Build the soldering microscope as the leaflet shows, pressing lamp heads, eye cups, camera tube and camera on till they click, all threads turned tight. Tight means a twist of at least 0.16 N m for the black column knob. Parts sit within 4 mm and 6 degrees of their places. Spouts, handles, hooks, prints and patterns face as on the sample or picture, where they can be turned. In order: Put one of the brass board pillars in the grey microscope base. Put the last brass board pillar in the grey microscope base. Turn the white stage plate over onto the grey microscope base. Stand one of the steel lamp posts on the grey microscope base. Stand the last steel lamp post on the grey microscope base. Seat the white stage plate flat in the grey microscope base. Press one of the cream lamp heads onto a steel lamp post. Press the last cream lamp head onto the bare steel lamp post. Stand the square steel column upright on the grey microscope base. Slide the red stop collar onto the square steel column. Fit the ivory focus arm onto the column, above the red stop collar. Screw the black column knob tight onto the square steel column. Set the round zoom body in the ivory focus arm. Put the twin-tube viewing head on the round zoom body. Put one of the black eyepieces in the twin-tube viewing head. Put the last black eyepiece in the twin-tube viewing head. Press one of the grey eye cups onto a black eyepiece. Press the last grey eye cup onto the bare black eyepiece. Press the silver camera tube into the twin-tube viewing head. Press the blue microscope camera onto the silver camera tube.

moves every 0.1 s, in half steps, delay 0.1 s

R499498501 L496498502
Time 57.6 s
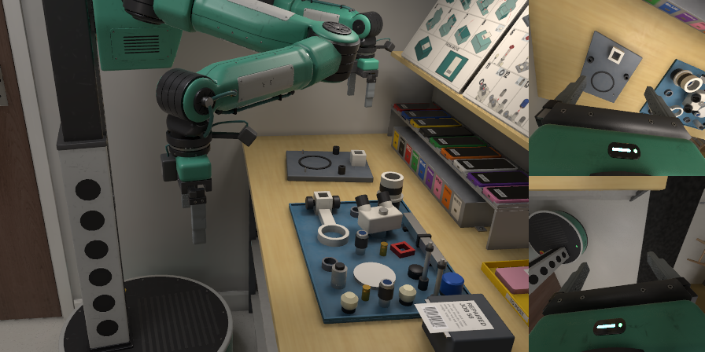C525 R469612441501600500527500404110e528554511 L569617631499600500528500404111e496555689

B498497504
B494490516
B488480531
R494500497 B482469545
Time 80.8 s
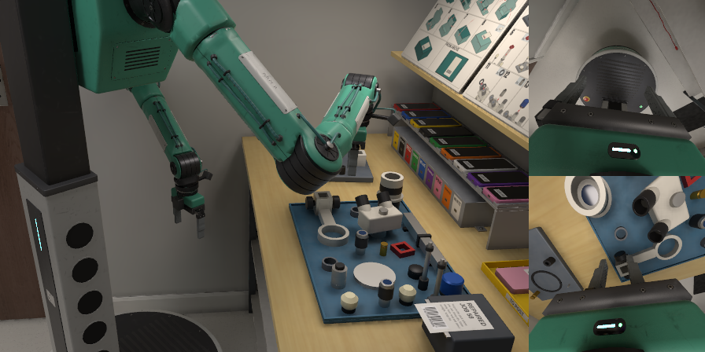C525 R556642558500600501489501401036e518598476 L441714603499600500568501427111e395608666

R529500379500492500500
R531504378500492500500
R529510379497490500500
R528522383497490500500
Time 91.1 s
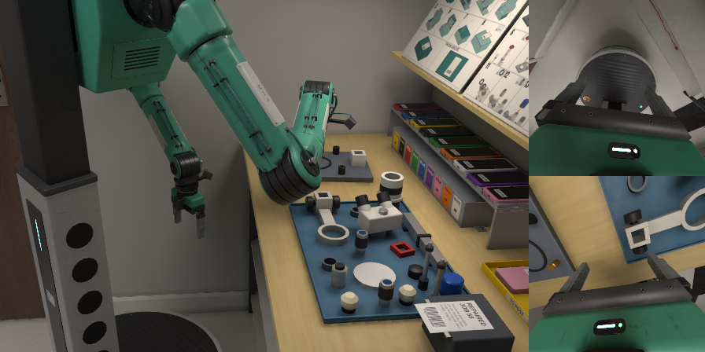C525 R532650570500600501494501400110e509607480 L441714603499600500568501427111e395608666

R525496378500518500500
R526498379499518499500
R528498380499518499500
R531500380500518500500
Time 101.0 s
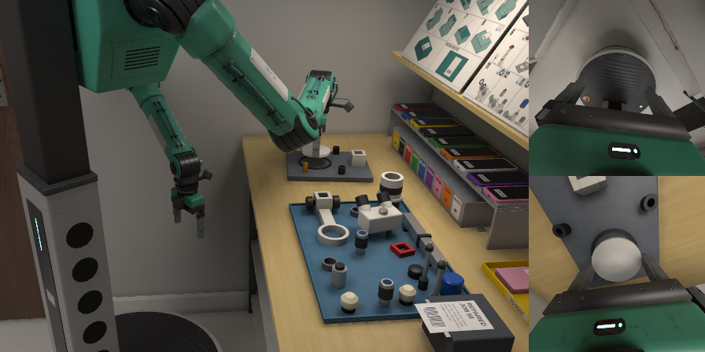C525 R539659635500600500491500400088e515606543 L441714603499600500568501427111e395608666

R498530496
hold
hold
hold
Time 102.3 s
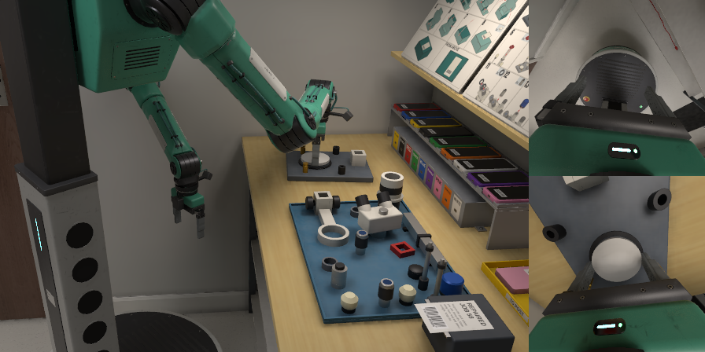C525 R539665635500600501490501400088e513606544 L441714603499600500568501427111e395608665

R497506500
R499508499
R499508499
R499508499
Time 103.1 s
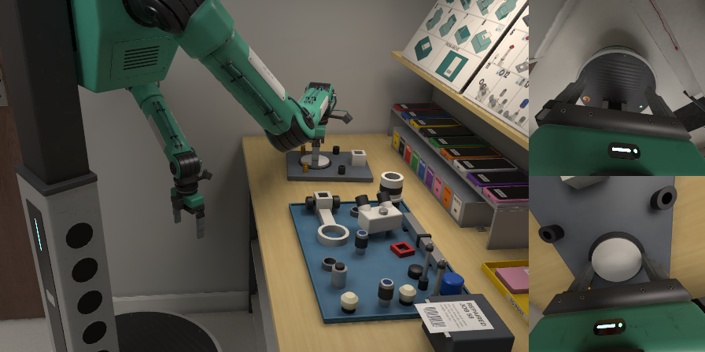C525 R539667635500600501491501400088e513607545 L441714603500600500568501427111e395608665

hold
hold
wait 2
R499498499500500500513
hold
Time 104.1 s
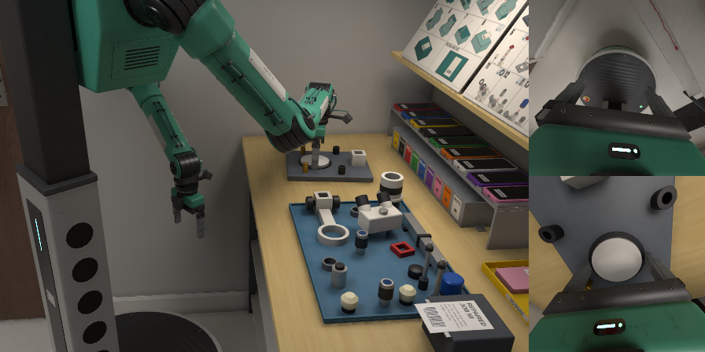C525 R539667635500600501490501400101e513607545 L441714603499600500568501427111e395608665

R508452469500502500460
R516452425497504503460
R528458389497508500475
R535470362494510500500
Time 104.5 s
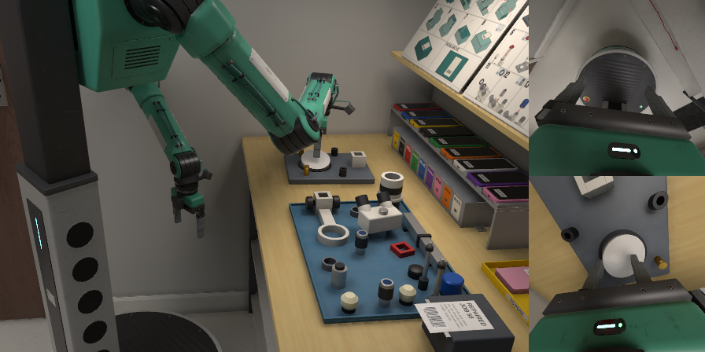C525 R541657631500600502490502401041e516607538 L440714604500600500568500427111e395608666

R541478355493510502500e522496386
R543490347490512502500e521490382
R540508345487512502500
R534508359489510500500
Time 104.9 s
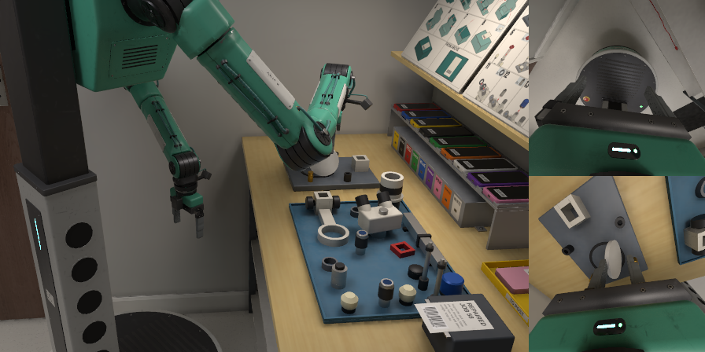C525 R548646604500600505482505402036e521606513 L440714603500600500568500427111e396607665

R533486372492510500500
R532468373494510500500
R529468373497510500500
R531472375499510499500
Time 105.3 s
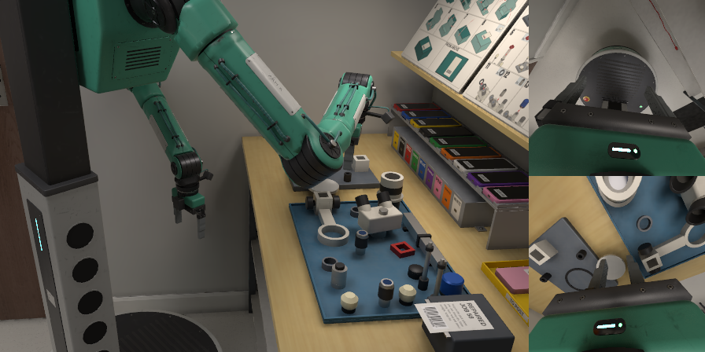C525 R556644575500600501474501403036e521602489 L441714603499600500568501427111e396608665

R533474375499510499500
R535474376497510500500
R534474377499508501500e492430407
R532474376500508500500
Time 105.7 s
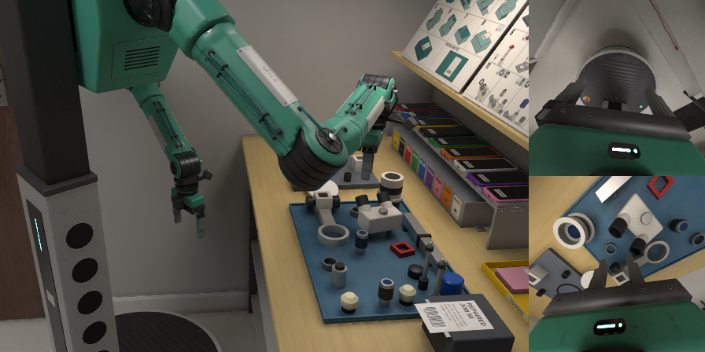C525 R564639547500600500467500406036e518591466 L441714603499600500568501427111e395608665

R532474376499510499500
R531476375497510500500
R532478376499510501500
R532480376500510500500e462460447
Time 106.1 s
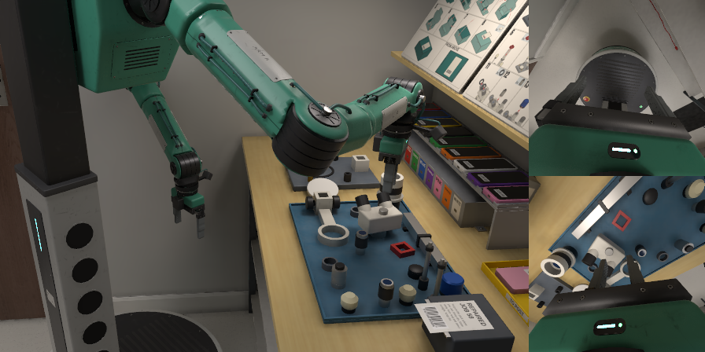C525 R571634520500600500461500408036e514573447 L441714603499600500568501427111e395607665

R532486376499510499500
R532492376499510499500
R530502387499508499500
R522518407497506500500
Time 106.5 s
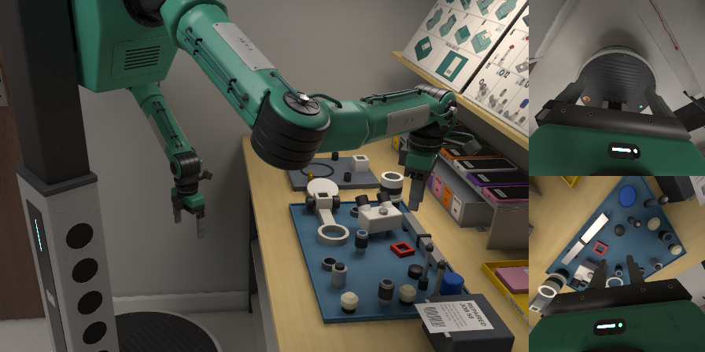C525 R579631493500600500454500411036e505568437 L441714603499600500568501427111e395607665

R512534437497504500500
R505542472
R500534492
R496516499
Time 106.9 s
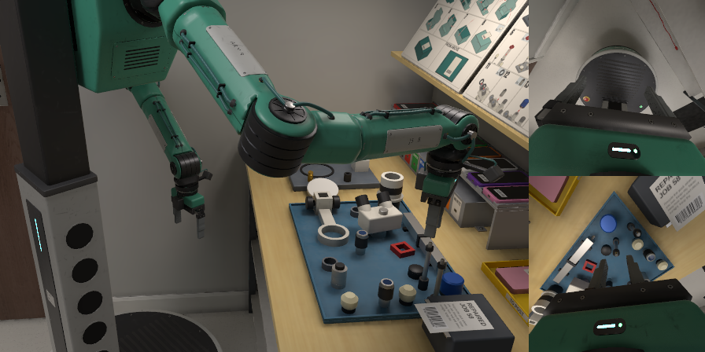C525 R583638479500600500451499413036e502570436 L441714603499600500568501427111e395607665

hold
hold
hold
hold
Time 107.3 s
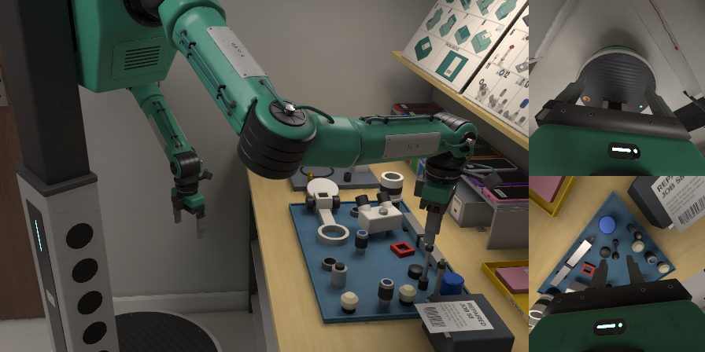C525 R583640478500600499451499413036e501571436 L441714603499600500568501427111e395607665

R499496501
hold
R496496502
hold
hold
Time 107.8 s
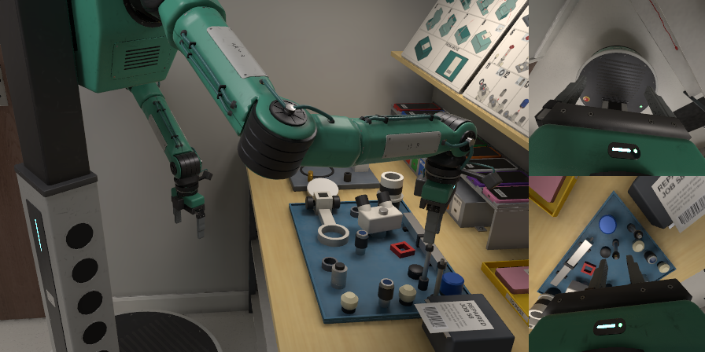C525 R583640479500600499451499413036e501571436 L441714603499600500568501427111e395607665

hold
R499510501
R499522501
R500530500
R499534499
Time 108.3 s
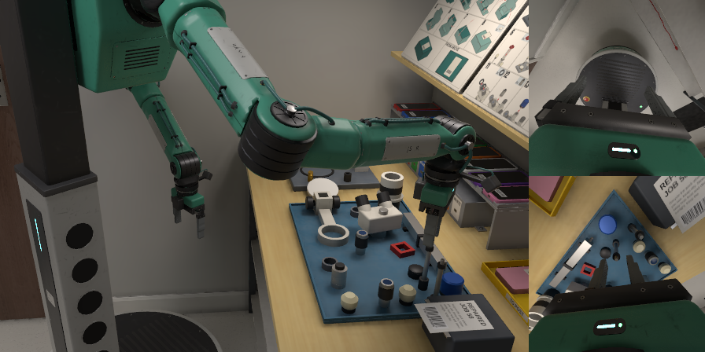C525 R583643479500600499451499413036e502572437 L441714603499600500568501427111e395607665

R497530500
R496522502e504504504
R494510500
R497500500
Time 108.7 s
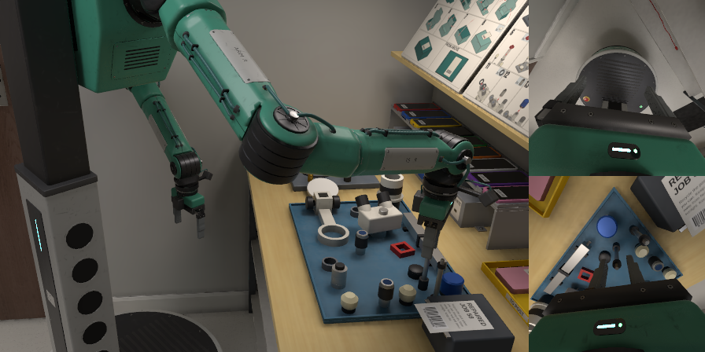C525 R583650479500600499451499413036e502574438 L441714603499600500568501427111e395607665

hold
R497496500500500500464
hold
hold
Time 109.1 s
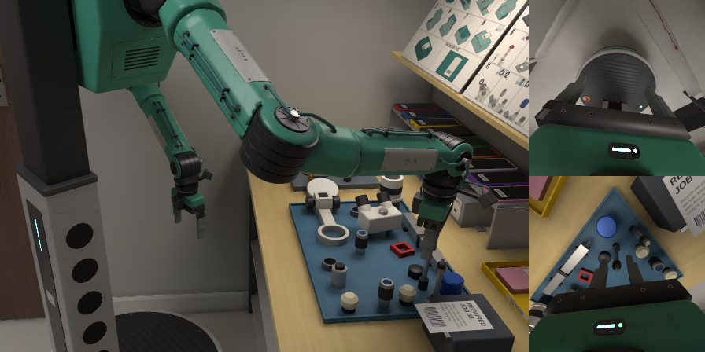C525 R583650479500600499451499413023e502574438 L441714603499600500568501427111e395607666

R497498500
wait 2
R497476500
R497452500
R497430506
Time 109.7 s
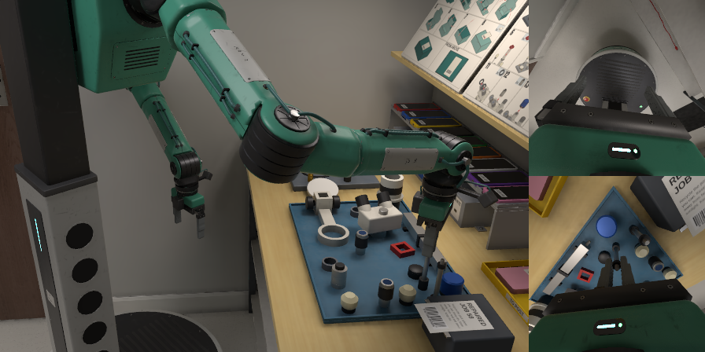C525 R583648479500600499451499413015e502573437 L441714603499600500568501427111e395607665

R496420516
R491422544
R486432575500498500500
R482446604500496500500e547472517
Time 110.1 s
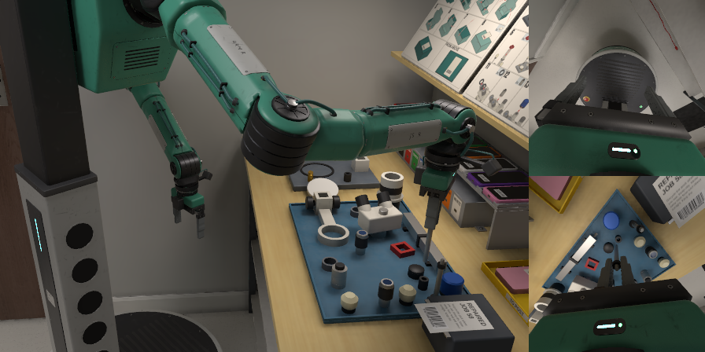C525 R583633483500600499451499413015e503569436 L441714603499600500568501427111e395607666

R480460617
R482470612501498501500
R483478605503498500500e558472535
R483486597503498500500e553480540
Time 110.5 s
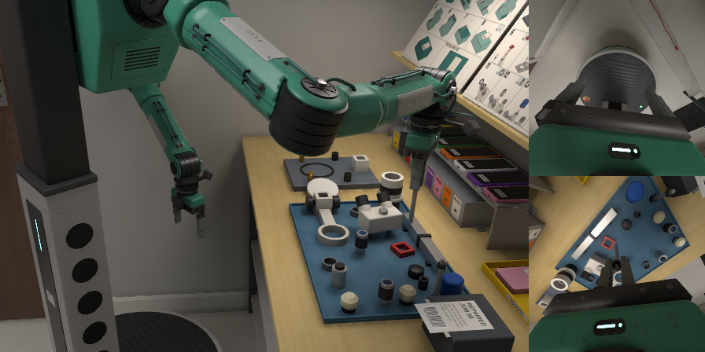C525 R579624507500600498453498412015e515563441 L441714603499600500568501427111e395608666

R483490594501498499500
R484490595501498499500
R483492608
R481490622500496500500
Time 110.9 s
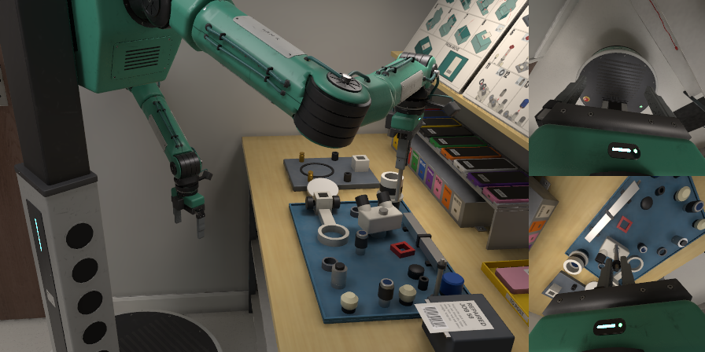C525 R576622528500600499455499411015e524566451 L441714603499600500568501427111e395608665

R478492631
R477494632503496500500
R478494631503496500500e537532609
R479494629e538514611
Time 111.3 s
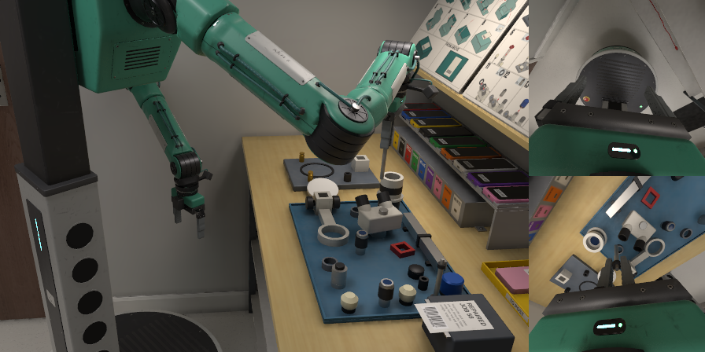C525 R572620556500600499457499410015e531582474 L441714603499600500568501427111e395608665

R478496628500498500500e535504611
R477500629500496500500e526508618
R479500629501496499500e513514623
R478500631e503514627
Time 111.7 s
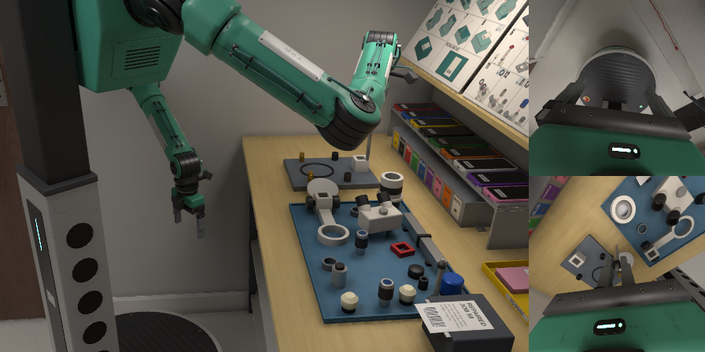C525 R568620584499600499459499409015e538584498 L441714603499600500568501427111e395608665

R478500631501498499500e498508627
R478504631501496499500e494500629
R478506631e486492628
R478506631501496499500
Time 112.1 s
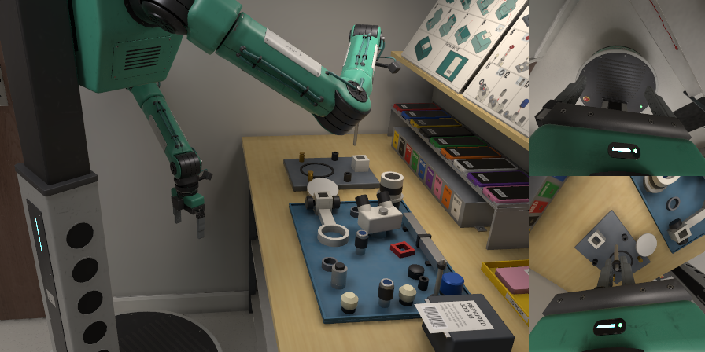C525 R564621613500600499461499408015e538586526 L441714603499600500568501427111e395608665

R478512628
R478518625501496501500
R480528608
R487540581
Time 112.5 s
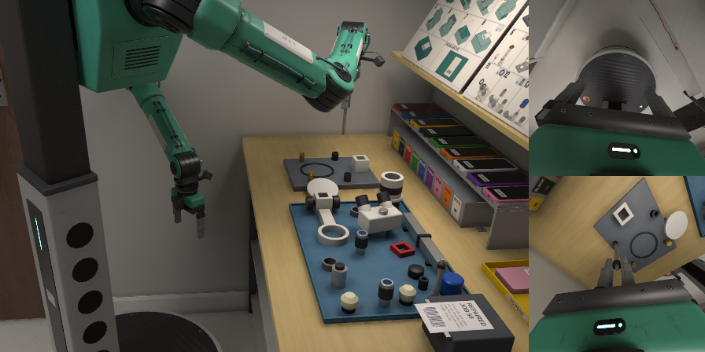C525 R560624641499600499464499407015e532581553 L441714603499600500568501427111e395608665

R491548547
R496548516
R499536499501500499500
R500516494
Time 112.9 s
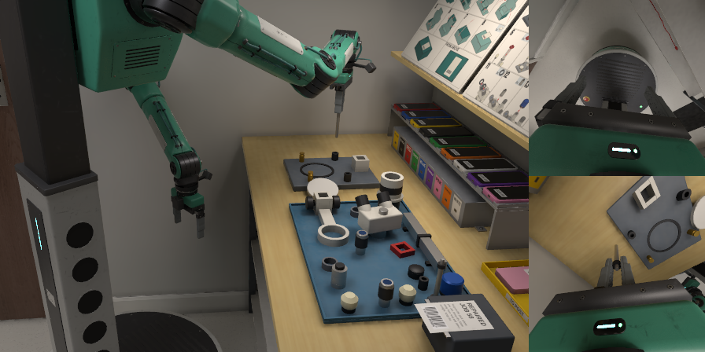C525 R558633654499600499464499407015e526579566 L441714603499600500568501427111e395608665

hold
hold
hold
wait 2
R500498494
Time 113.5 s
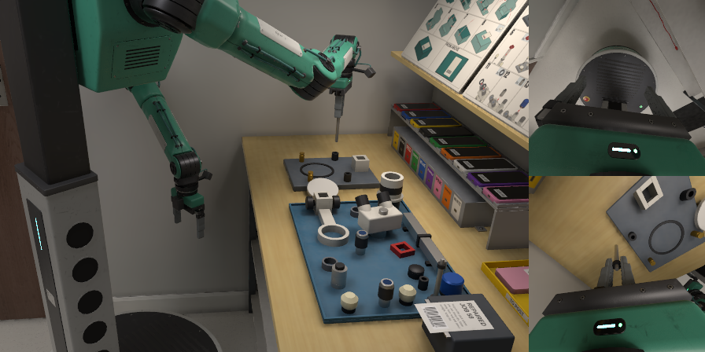C525 R558635654500600499464499407015e525580566 L441714603499600500568501427111e395608665

hold
hold
hold
R497486494
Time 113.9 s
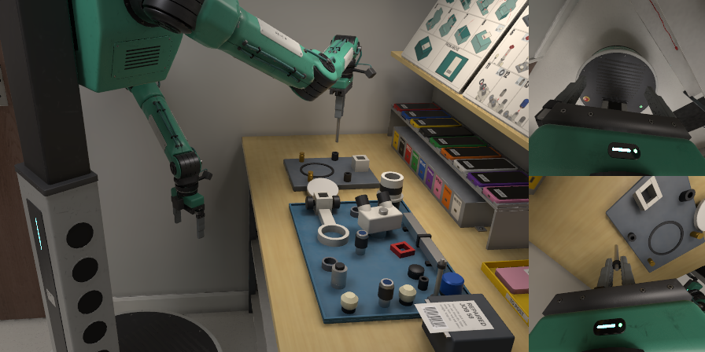C525 R558635653500600499464499407015e525580566 L441714603499600500568501427111e395608665

R497472486
R493472466e520504467
R487480449
R487496447
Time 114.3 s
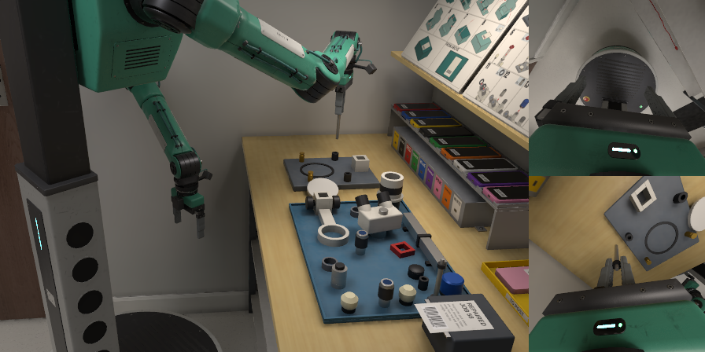C525 R558632650500600499464499407015e528581561 L441714603499600500568501427111e395608665

R490508455
R494520475
R497524492
R497516500
